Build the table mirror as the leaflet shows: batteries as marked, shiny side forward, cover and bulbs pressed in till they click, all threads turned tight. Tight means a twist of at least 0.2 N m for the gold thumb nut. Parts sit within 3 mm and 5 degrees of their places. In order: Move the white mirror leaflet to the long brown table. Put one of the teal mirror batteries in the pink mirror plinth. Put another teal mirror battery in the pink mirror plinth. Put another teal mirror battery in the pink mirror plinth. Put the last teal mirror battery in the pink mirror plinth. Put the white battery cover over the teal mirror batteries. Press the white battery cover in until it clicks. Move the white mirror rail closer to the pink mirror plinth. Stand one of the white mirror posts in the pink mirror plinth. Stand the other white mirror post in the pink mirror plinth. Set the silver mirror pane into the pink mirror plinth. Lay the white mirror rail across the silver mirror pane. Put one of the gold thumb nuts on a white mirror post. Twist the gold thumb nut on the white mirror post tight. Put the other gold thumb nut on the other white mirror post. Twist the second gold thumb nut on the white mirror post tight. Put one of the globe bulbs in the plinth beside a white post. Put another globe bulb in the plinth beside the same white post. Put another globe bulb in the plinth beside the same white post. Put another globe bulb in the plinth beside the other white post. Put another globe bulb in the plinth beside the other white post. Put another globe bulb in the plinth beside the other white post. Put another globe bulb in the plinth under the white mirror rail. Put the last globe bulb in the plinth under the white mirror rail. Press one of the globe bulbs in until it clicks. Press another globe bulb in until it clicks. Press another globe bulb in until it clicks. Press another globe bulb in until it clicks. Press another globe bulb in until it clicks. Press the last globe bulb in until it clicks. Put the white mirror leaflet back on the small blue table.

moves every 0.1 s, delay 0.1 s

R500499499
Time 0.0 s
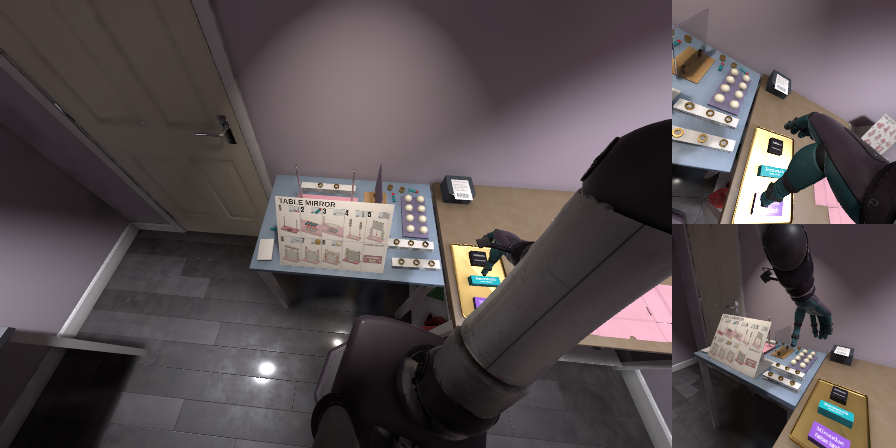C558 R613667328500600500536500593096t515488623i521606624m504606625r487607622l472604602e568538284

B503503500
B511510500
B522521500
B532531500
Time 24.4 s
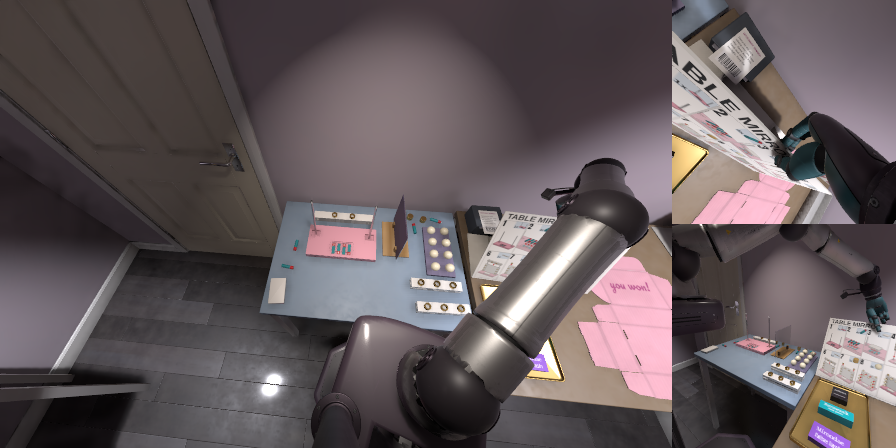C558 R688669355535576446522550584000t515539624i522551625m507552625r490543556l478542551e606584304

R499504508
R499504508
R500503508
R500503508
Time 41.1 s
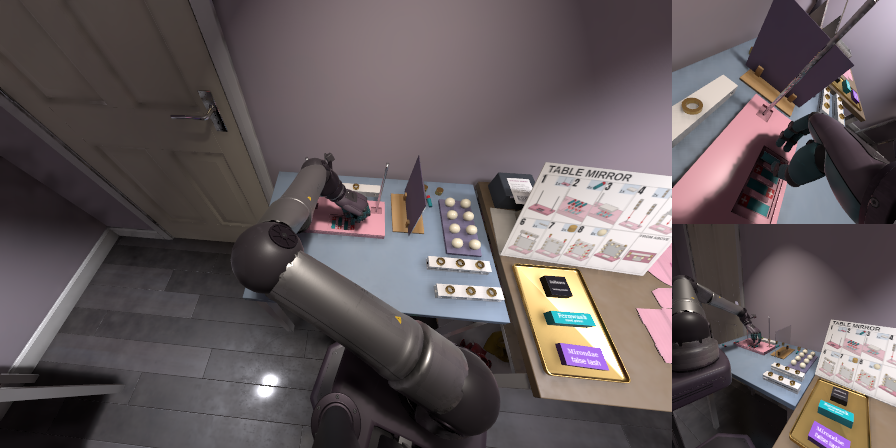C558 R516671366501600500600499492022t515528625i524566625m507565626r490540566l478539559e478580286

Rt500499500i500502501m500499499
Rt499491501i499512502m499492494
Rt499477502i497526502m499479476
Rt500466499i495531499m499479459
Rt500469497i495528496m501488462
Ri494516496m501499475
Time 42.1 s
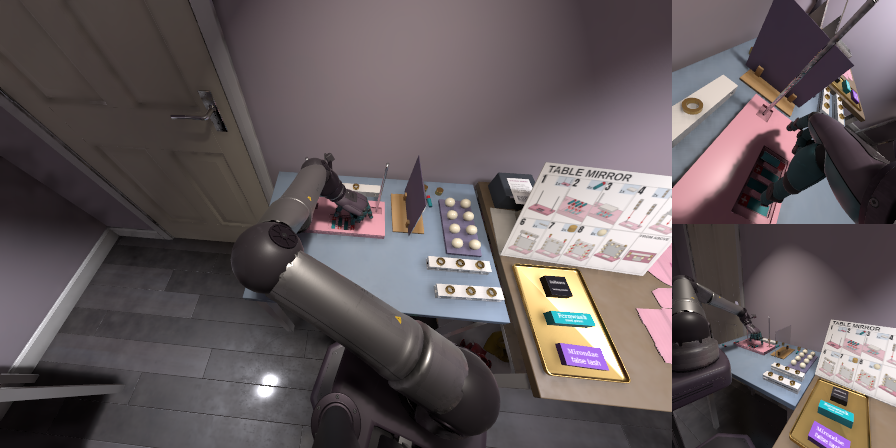C558 R516671366501600500600499492072t515488623i515606624m506543575r490540566l478539559e478580286

R486498481505505503500i500488502
R470495470508507504500t500514501i500484501
R454493463510508505500i500492500
R441490464509508504500t500502500i500496500m500500499
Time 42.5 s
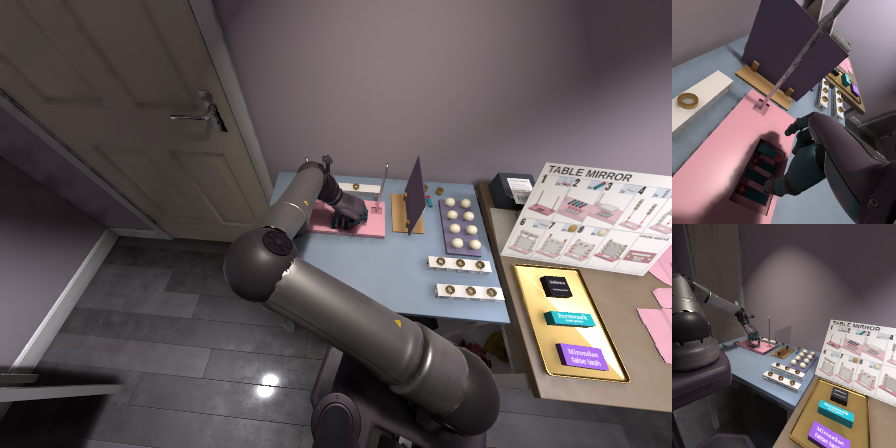C558 R510670360498600506599503487048t515504625i515590626m506544575r490540566l478539559e475577277

R433487470507506503500t500503500i500497500
R427484479503504502500t500504500i500496500e489505472
R424484486500502501500t500509500i500491500m500500498r500501498l501500498
R423488491496502500500t500499500i500499500m500500501r500501500l501500500
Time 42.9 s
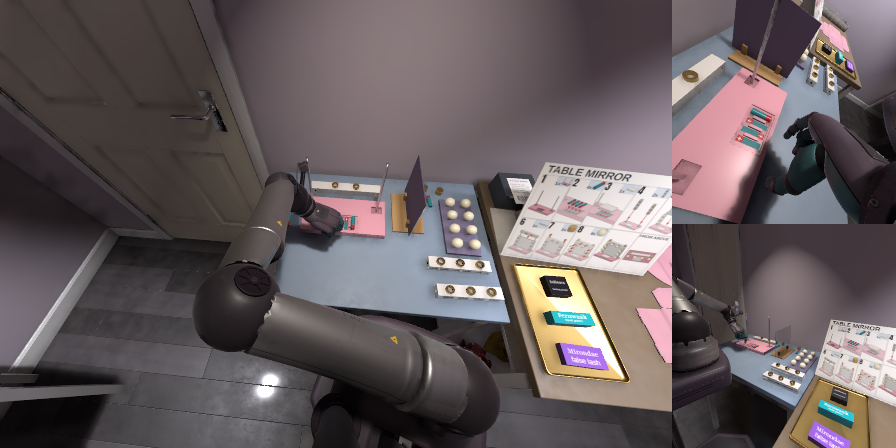C558 R487666352495599514598508481042t515508625i515586626m506544574r490540566l478539559e471577266

R422496492493501498500t500505500i500494500m500500499r500500499
R428507492491500497500t500497500i500504500m500500501r500500501
R438519490491500497500i500503500
R455527491492500498500m500500501r500500501
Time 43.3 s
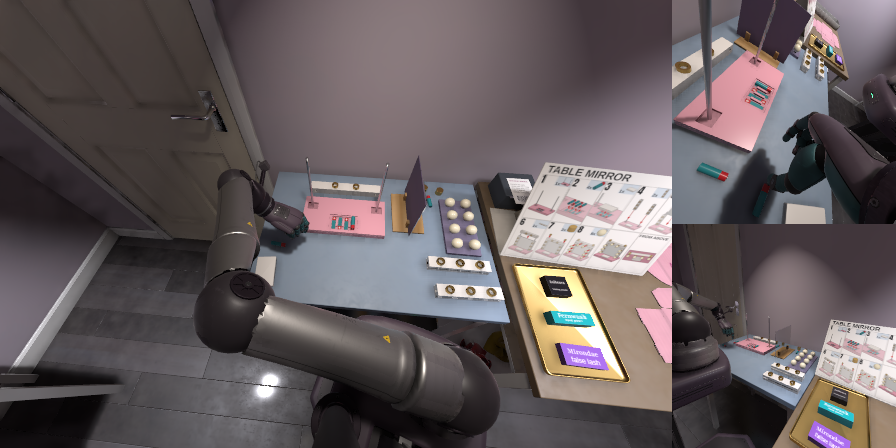C558 R462665349498600507598503480038t515510625i515583626m506544573r490540565l479539559e469587272

R472531493494500499500
R487526496
R496516498
hold
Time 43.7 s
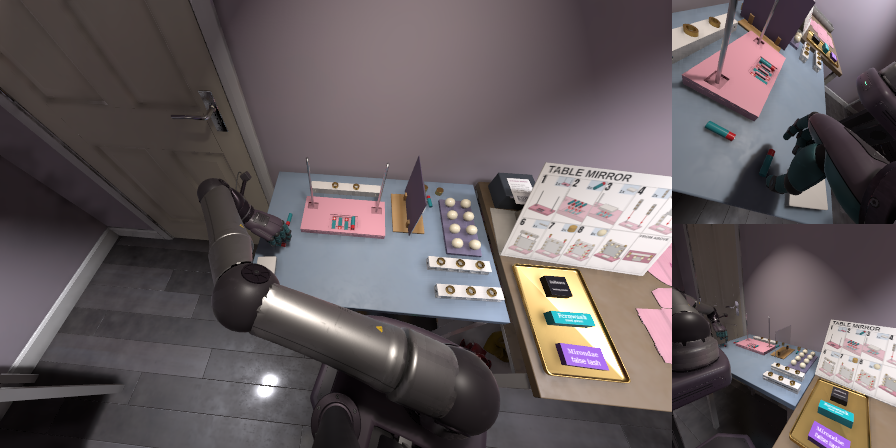C558 R453673346500600501598500479041t515508625i515586626m506544574r490540566l479539559e469594276

hold
hold
hold
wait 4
R502509500500500499500
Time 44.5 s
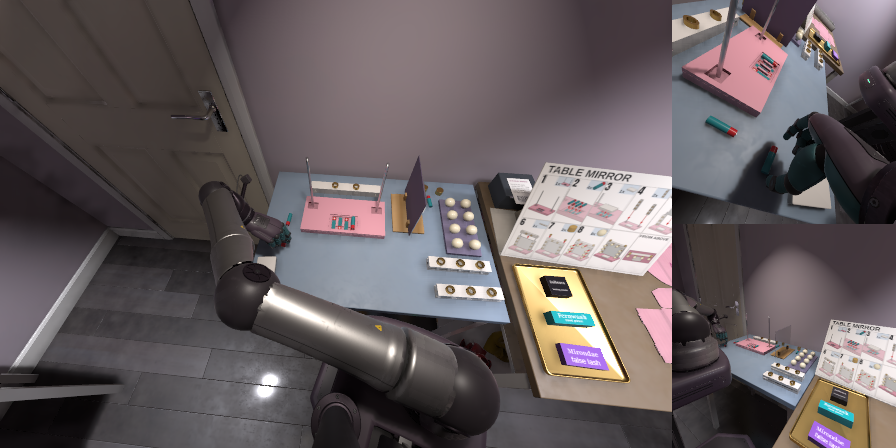C558 R453675346499600500598501479042t515508625i515586626m506544574r490540566l479539559e468595277

R502517500
R502521500
R501517500t500502500i500496500
R501511500
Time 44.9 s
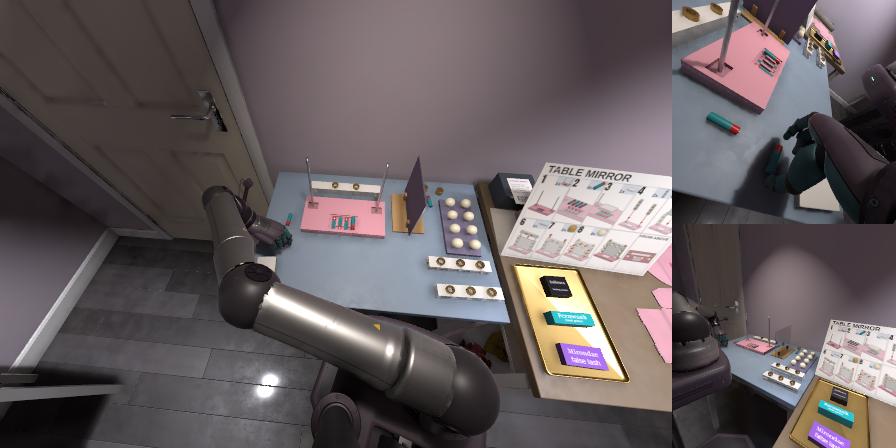C558 R453681346500600500598500479041t515508625i515585626m506544574r490540566l479539559e468599278

Ri500496500
R501502499t500502500i500495500
hold
Ri500495500
